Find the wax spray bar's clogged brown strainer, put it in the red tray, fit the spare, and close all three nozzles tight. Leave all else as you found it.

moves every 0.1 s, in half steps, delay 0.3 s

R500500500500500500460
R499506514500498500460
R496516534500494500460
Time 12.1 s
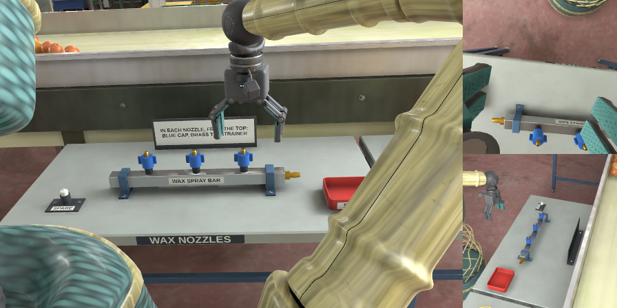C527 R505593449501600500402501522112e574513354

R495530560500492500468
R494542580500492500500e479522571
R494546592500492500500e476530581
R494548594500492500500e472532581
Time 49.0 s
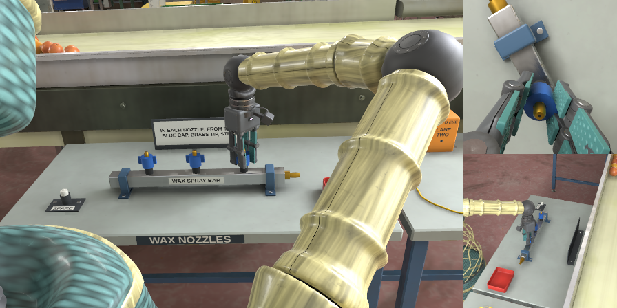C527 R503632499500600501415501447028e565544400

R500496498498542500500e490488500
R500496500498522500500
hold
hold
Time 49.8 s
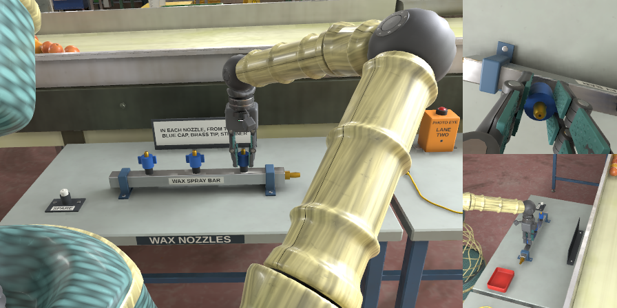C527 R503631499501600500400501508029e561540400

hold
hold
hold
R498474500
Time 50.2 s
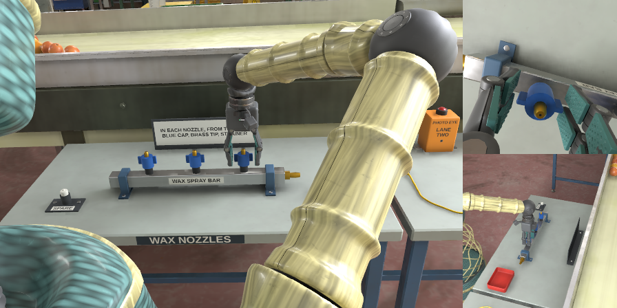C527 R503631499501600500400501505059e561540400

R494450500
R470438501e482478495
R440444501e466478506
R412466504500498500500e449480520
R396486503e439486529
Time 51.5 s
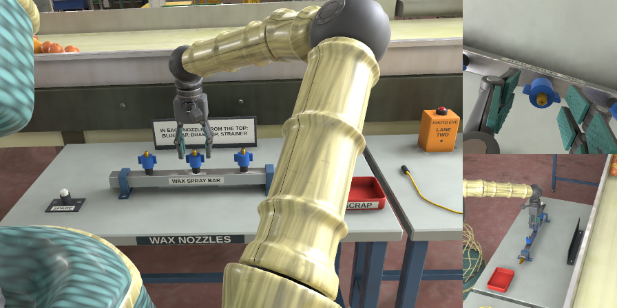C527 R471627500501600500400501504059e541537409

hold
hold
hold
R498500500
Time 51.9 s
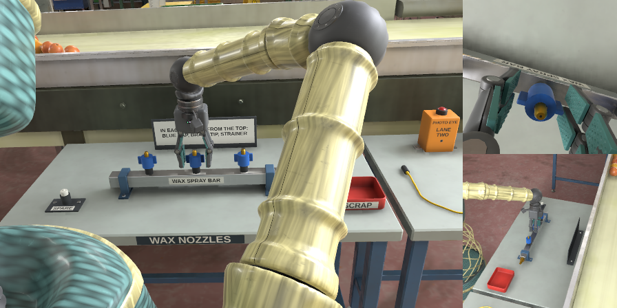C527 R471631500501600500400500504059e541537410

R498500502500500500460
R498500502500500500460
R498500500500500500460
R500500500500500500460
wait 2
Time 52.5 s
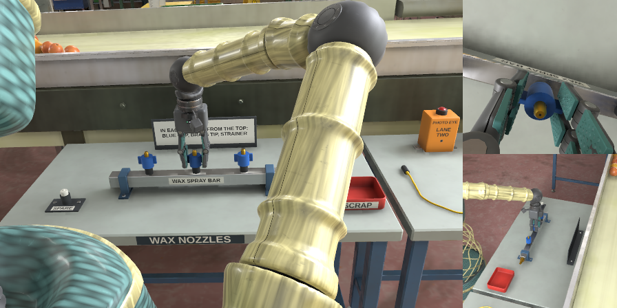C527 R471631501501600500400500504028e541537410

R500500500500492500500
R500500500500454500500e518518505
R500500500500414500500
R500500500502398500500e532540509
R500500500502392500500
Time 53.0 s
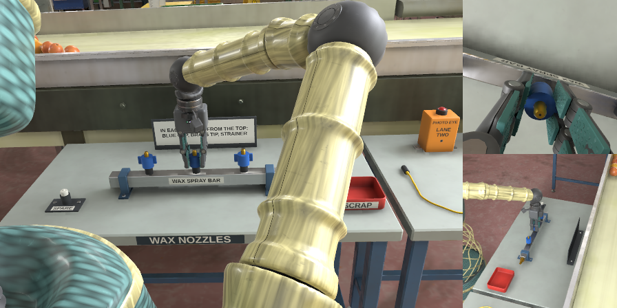C527 R471631501501600500400501497028e542539411

R500498500502392500500e530540509
R500498500502392502500
R500498500502392502500e524538509
R500498500502392502500
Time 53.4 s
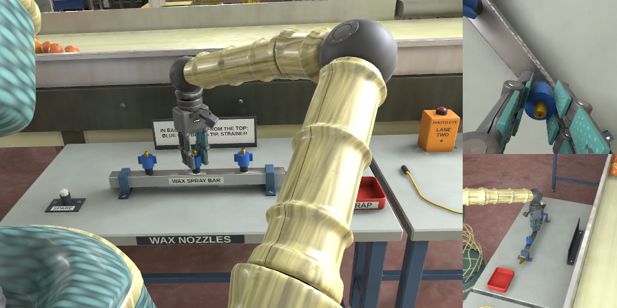C527 R471631501501600500430501428028e548548413

R500500500502394502500e520534507
R500500500502394502500e520538509
R500500500502396502500
R500500500502396502500e516534507
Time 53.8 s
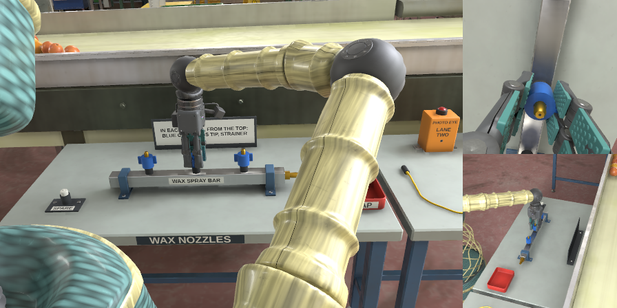C527 R471631501500600500504500400028e552555415

R500500500502398502500
R500500500502400502500e514530505
R500500500502420502500
R500500500502450504530
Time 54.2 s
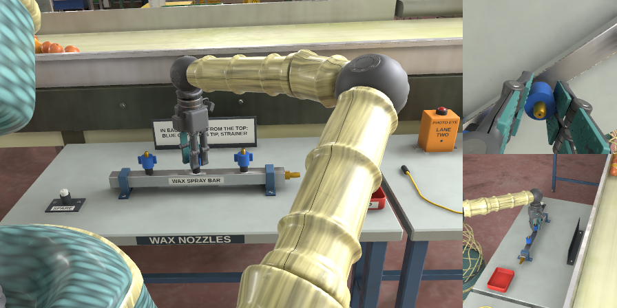C527 R470631501500600499574499433028e555562417

R500500500502476504500
R500500500502492502500
hold
hold
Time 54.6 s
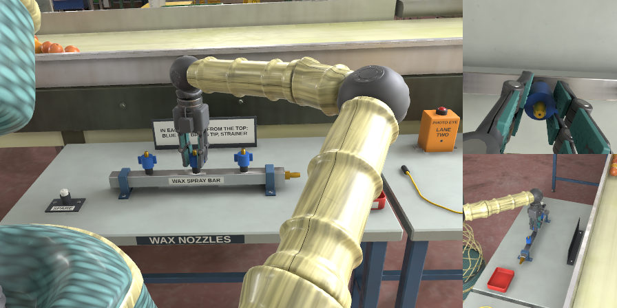C527 R471631501500600499597500477042e556565417

hold
R500500500500544500500e498494498
R498500500498588500500
R498498500498604500500e490472494
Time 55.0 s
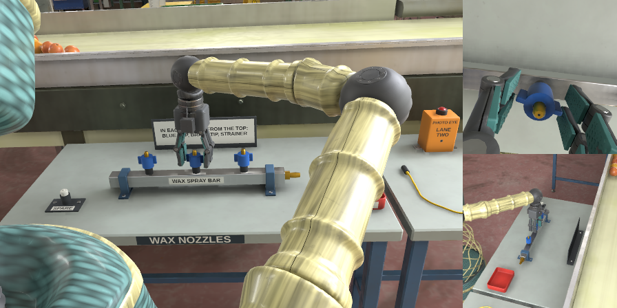C527 R471631501499600500598501478058e557565417

R498498498500604500500e492472494
R500500498500604500500
R500500500498604500500e486470493
R498498500498606500500
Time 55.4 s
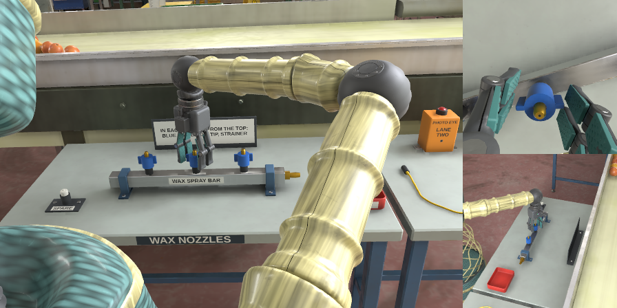C527 R471631501499600500567501425058e555560416

R498500500498604500500e482468493
R500498500500606498500e482468493
R500498500498604498500
R498498500498604500500e478464491
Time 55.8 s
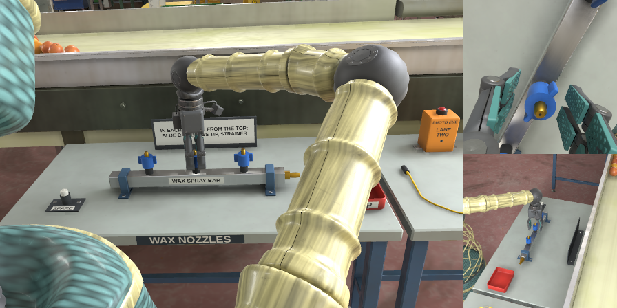C527 R470631501499600501493500400058e551552414

R498498500500606500500
R500500500500606500500e474462489
R500500498498608500500e472466491
R500500498498608500500e468464491
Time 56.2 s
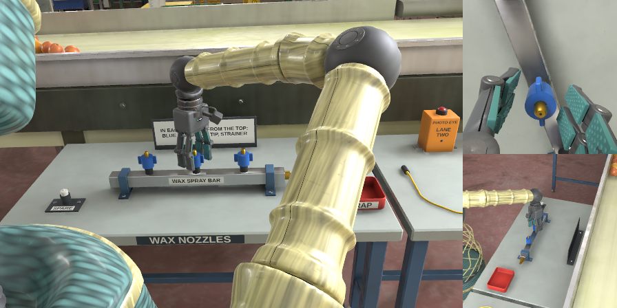C527 R470631501500600500424500435058e546544412

R500498500500610498500e464460488
R498498500500610498500
R498498500498610500500e458460488
R500500500498612500500
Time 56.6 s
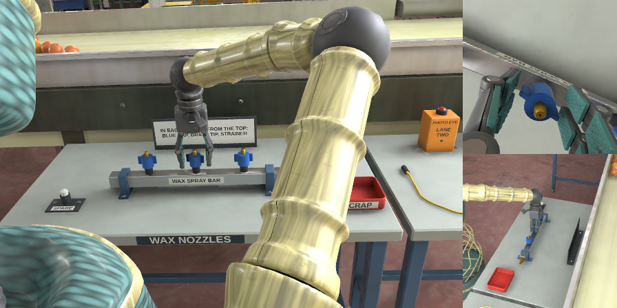C527 R471631501500600500401500511058e540536410

R500500500500610500500e453462488
R498498500500610500500
R500498498498610500500e447462486
R500498500498598498500
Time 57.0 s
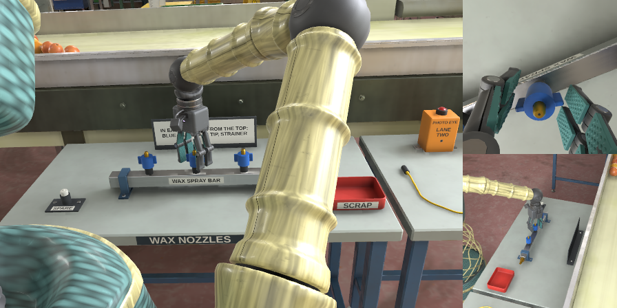C527 R471631501501600499442501581058e529527407

R500500500500574498500e460478490
R500500500500546500500
R502500500500520500500
R500500500
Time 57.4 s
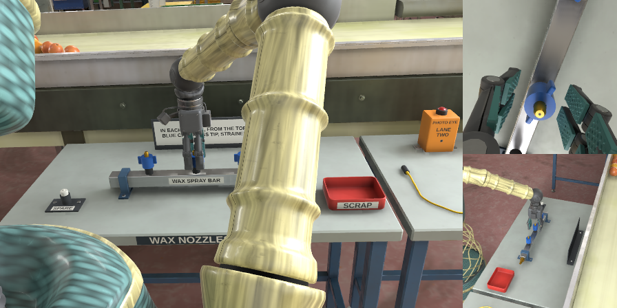C527 R470631501500600499515501599058e518521405

hold
R498500500500498500460
R500500500500500500460
R500500500500500500460
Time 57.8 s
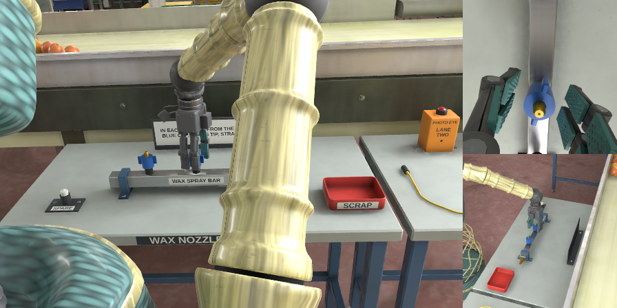C527 R470631501500600499529501596058e517520404

R500498500500500500460
hold
hold
R500500500500478500500
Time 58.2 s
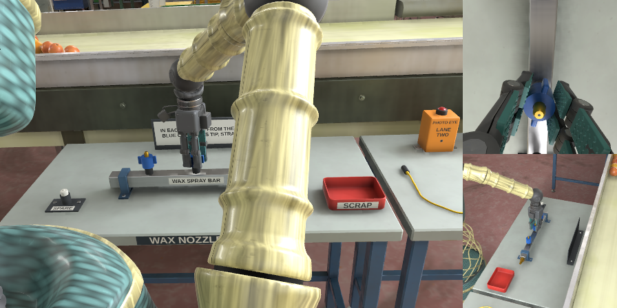C527 R470631501500600499529501596028e517520405

R500498500500436500500e538518508
R500498500502406500500
R500498500502394502500e561536513
R500498500502392502500
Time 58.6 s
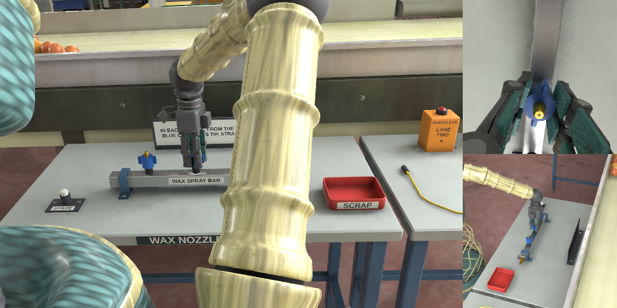C527 R470631501501600499507501600028e520522405

R500498500500394502500e555540513
R500498500500394502500
R500498500500392502500e549542512
R500498500502392502500
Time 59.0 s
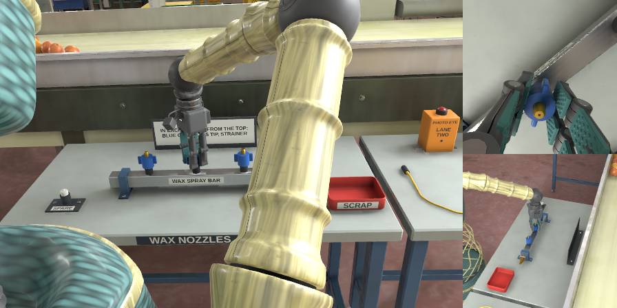C527 R470631501502600500433501575028e532529408

R500498500502392502500e544544510
R500498500502394502500
R500498500500394502500e538542510
R500498500500392502500
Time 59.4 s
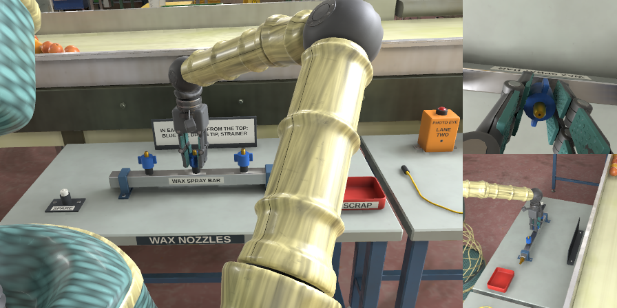C527 R471631501502600500400502502028e541538411

R500498500500392502500e532540509
R500498500500394502500
R500498500500392502500e526540507
R500496500500394502500
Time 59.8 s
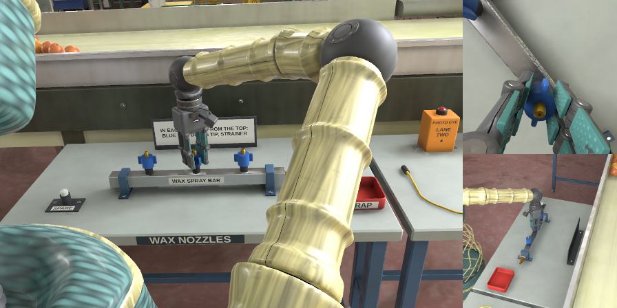C527 R471631501501600501429501429028e548547413

R500496500500392504500e524538507
R498496500500394502500
R498496500500396502500e518536507
R498496500500398502500
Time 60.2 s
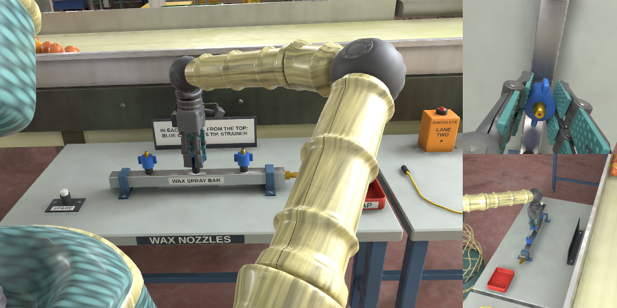C527 R471631501500600501502501400028e552554415

R500496500502396502500e514532507
R500496500502398502500
R500496500502398502500e512528505
R500496500502398502500
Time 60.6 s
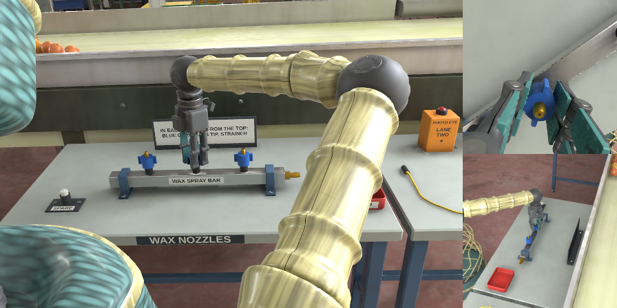C527 R471631501500600500573500431028e555561416

R500496500502398502500e512528505
R500496500500404502500
R500496500500428502500
R500496498500456502530e508516500
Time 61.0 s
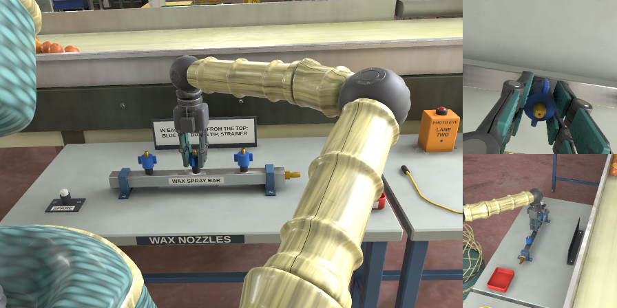C527 R470631501501600500600499501028e557567418

R500496498500478502500
hold
R498502500
hold
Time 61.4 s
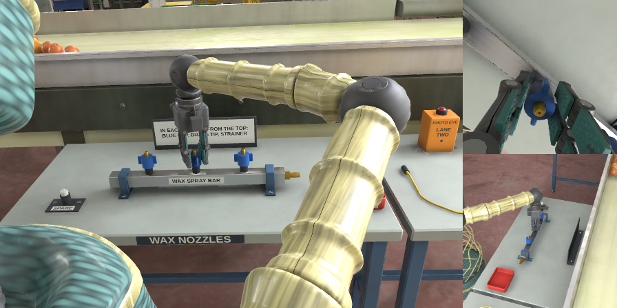C527 R471630501500600499592500539054e558570418

hold
hold
hold
R500500500500544500500
R500500500500588500500e496478494
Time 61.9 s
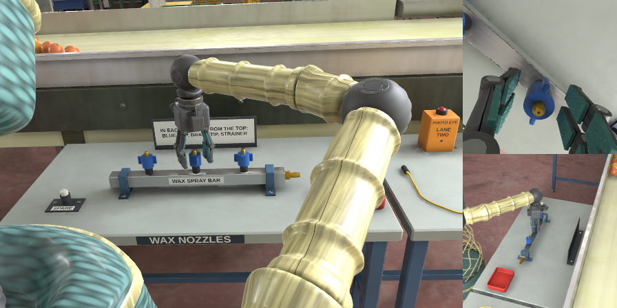C527 R471631501500600499592500539058e558570418

R498498498500604500500
R500498500500606500500e494474494
R500498500498604500500
R500500500498606500500e492474494
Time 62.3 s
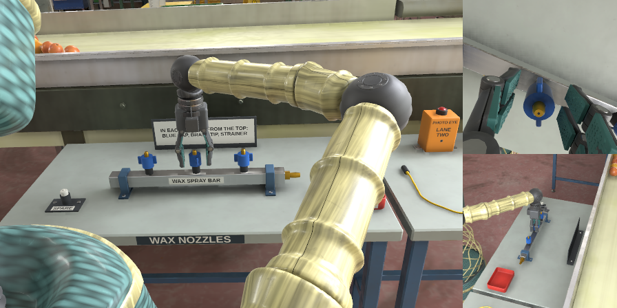C527 R471631501500600500599500487058e557566417

R498498500500606500500
R498500498500604500500e490474494
R498498498500604500500
R500500500498604500500e486470493
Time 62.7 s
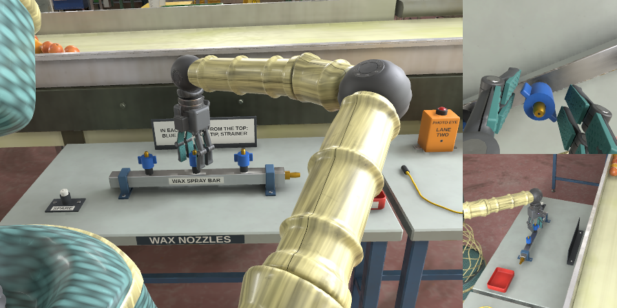C527 R471631501499600500560501420058e555560416

R500498500498606500500e486470493
R500500500498604500500
R500498500500606500500e480466493
R498498500500606498500
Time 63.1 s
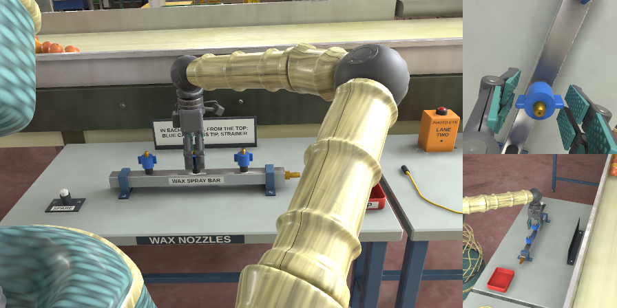C527 R471631501500600501485500401058e552553414

R498500500498604500500e476464491
R500498500498608500500e476466491
R500500500498610500500
R500500500500610498500e466458488
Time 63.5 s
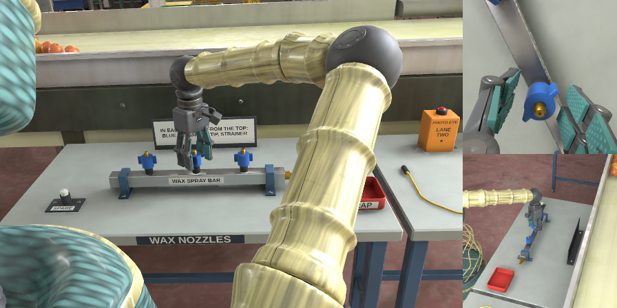C527 R470631501500600501419501441058e547545412

R498498500500610498500
R498498498498610500500e464462488
R500498498498612500500
R500500500500610500500e458462488
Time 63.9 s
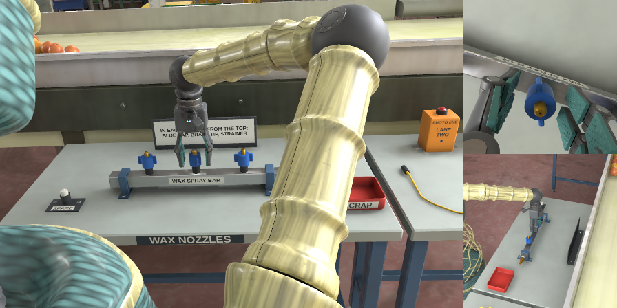C527 R470631501501600500402501520058e540536410

R500498500500600500500
R500500500500574500500
R500500500500544500500e482486497
hold
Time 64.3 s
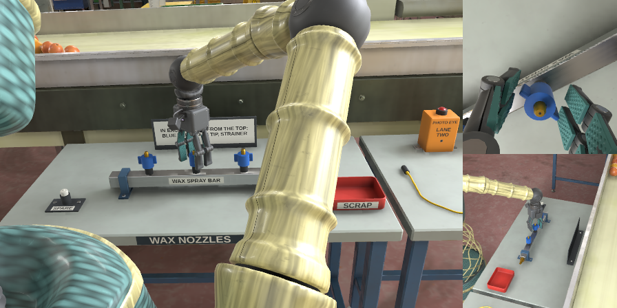C527 R471630501500600500448500585058e531528407

R500500500500504500500
R500500500500500500460
R500500500500500500460
R500500500500500500460
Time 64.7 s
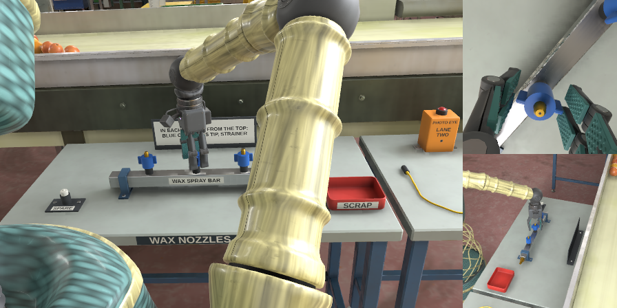C527 R471631501500600500466500594058e529526407

R500500500500498500460
R500500498500498500490
R500500498500500500490
R500500500500498500490
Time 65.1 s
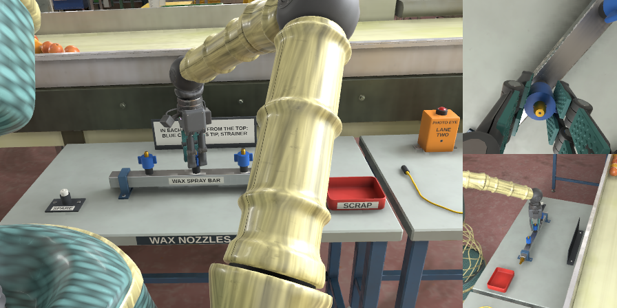C527 R471631501500600500465500594028e529526407

R500500500500462500500
R500500500500418500500e536530510
R500498500500396500500e547540512
R500498498502390500500
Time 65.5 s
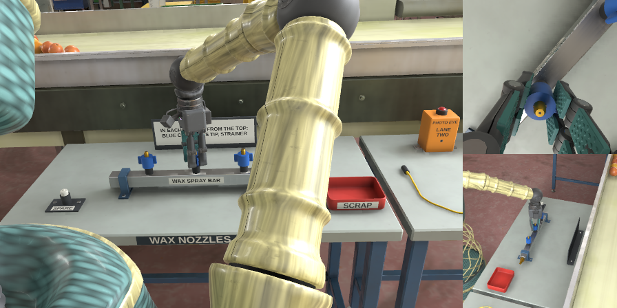C527 R471631501500600500455500589028e530527407

R500498500502390500500e544542512
R500498500502390500500
R500498500502390502500e540544512
R500498500502390502500
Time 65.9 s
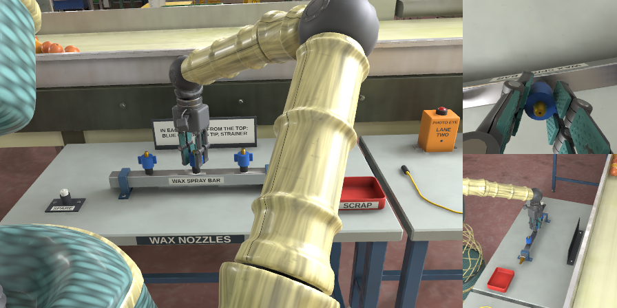C527 R471631501501600500404501529028e539536410

R500498500502392502500e534540510
R500498500502392502500
R500498500502394502500e530542509
R500498500502396502500
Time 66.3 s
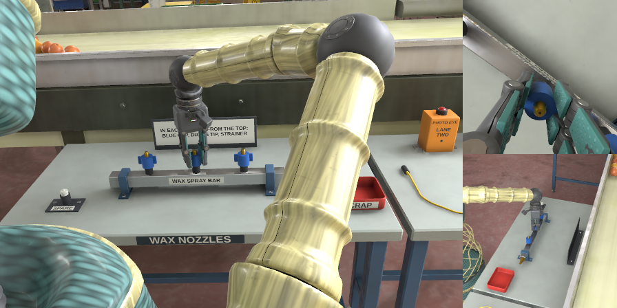C527 R471631501501600500414501449028e546545412

R500498500502396502500e524536507
R500498500502396502500
R500498500502396502500e518534507
R500496500502394502500
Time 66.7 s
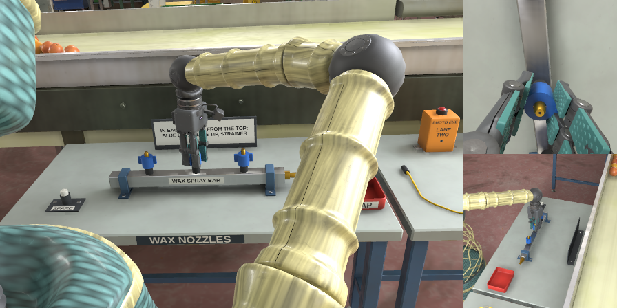C527 R471631501500600501477501403028e552553414

R500496500502394502500e516534507
R500496500502396500500
R500496500502396502500e512530507
R500494500502394502500
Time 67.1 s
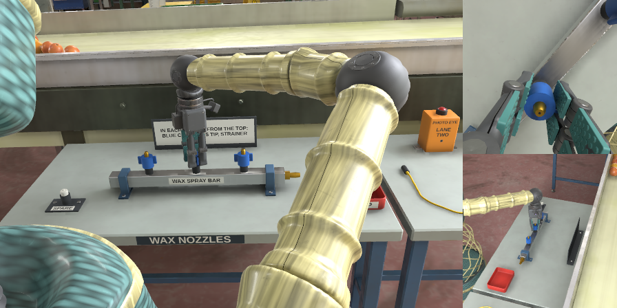C527 R471631501500600500553500415028e555560416

R500494500502394502500e512528505
R500494500502394502500
R500494500502400502500e510522502
R500492500502424504500
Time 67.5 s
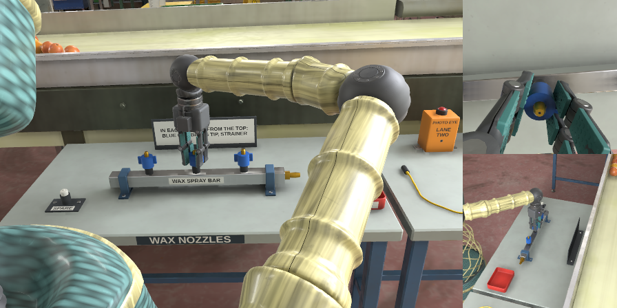C527 R470631501500600499598499478028e556566417

R500498500500450502500
R498502500500476500500
hold
hold
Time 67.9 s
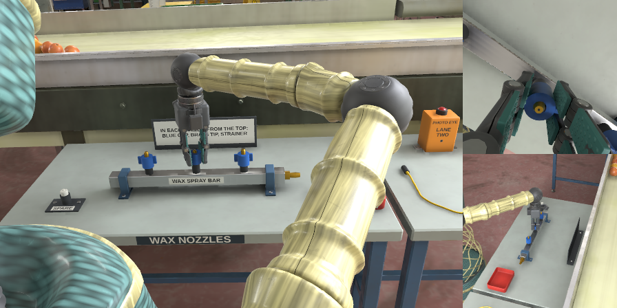C527 R471629501499600499593501536028e558569418

R500500500
R500496498e502508502
R500480498
R500468500
